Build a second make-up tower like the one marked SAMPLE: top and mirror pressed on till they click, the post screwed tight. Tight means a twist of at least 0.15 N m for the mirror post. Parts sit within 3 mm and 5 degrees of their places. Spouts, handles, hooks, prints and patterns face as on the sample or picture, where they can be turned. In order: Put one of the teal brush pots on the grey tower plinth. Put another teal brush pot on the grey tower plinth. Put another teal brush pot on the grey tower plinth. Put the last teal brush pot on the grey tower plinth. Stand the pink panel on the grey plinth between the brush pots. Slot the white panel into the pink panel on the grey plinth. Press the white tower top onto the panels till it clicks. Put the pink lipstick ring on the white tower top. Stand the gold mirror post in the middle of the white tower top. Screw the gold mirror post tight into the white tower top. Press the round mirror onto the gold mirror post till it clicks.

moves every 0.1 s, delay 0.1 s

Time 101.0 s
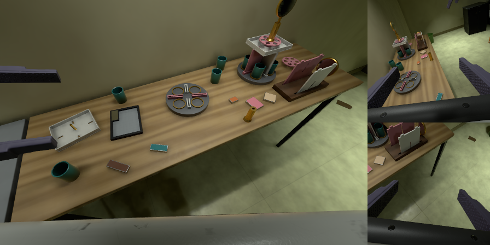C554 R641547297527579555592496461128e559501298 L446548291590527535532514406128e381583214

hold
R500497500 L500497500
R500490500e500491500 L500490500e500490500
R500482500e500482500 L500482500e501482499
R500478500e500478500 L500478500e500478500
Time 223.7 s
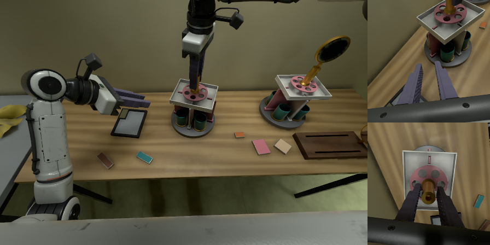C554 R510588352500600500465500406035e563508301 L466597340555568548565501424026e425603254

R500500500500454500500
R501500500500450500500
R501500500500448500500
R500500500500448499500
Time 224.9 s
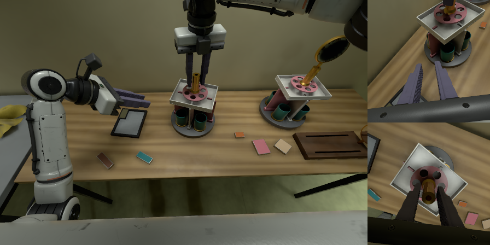C554 R510588352499600500595500532035e567516303 L466597340555568548565501424026e425603253

R500500500500448500500
R500500500500448500500
R500500500500448500500
R500500500500448500500
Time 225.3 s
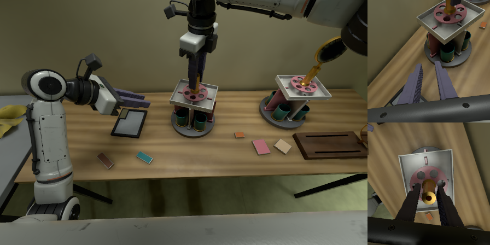C554 R510588352499600500544500590035e567518303 L466597340555568548565501424026e425603253

R500500500501449500500
R500500500501449500500
R500500500500448499500
R500500500500448499500e498500500
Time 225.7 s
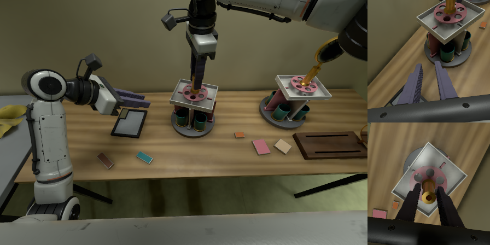C554 R510588352499600501467499594035e568520304 L466597340555568548565501424026e425603253

R499500500500448500500
R500500500500448500500
R500501500500449500500
R500500500500449500500
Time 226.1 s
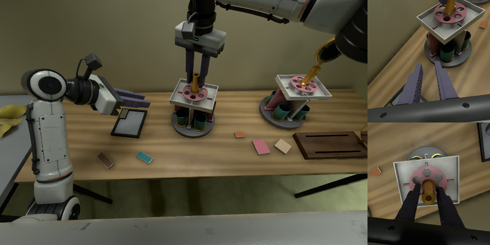C554 R510588352500600500409499542035e568521304 L466597340555568548565501424026e425603254

R500500500500448500500
R500500500501451500500
R500500500501457500500
R500500500500469499500
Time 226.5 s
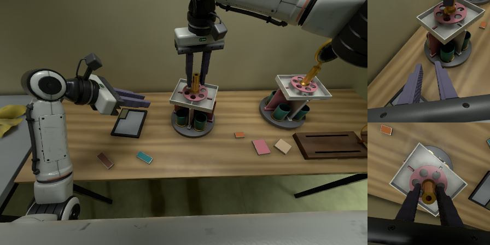C554 R510588352499600500406499467035e568522304 L466597340555568548565501424026e425603254

R500500500500486499500
R500500500500497500500
hold
R500500500500500500483
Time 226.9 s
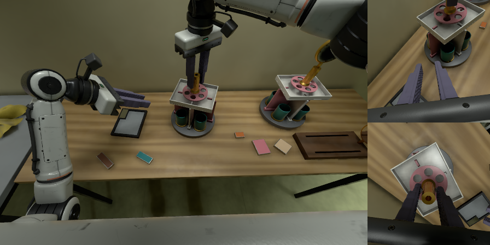C554 R510588352500600500419500442035e568523304 L466597340555568548565501424026e425603254

hold
hold
hold
hold
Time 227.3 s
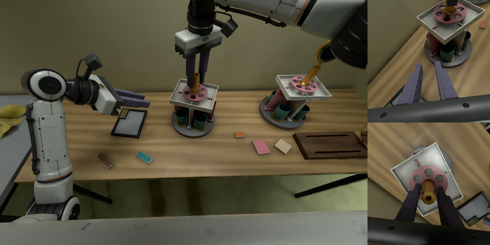C554 R510588352500600500419500442035e568523304 L466597340555568548565501424026e425603254

hold
R500500500500509500500
R500500500500525500500
R500500500500539500490
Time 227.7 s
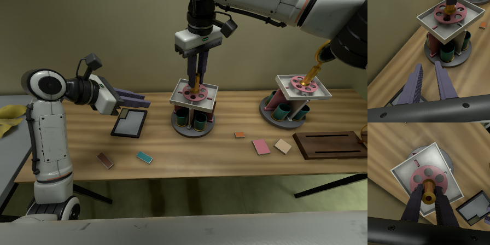C554 R510588352500600500416500446025e568523304 L466597340555568548565501424026e425603254

R500500500500547500500e500494499
R500500500500551500500
R500500500500552500500
R500500500500552501500
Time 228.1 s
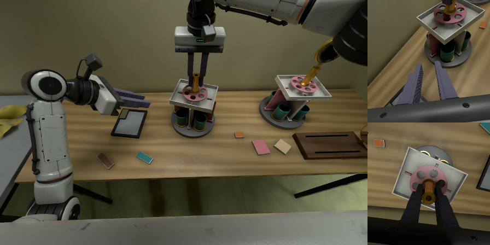C554 R510588352500600500401500511024e567521304 L466598340555568548565501424026e425603253

R500500500500552501500
R500500500500552501500
R500500500500552501500
R500500500500553501500
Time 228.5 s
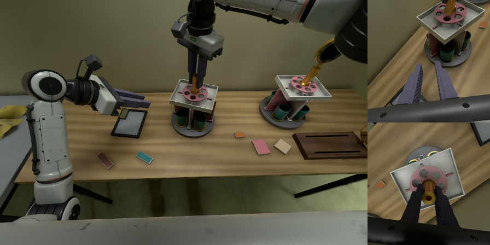C554 R510588352500600501439500579024e567520304 L466598340555568548565501424026e425603253

R500500500500553501500
R499500500500552501500e499494499
R499500500500552501500
R500500500500552501500
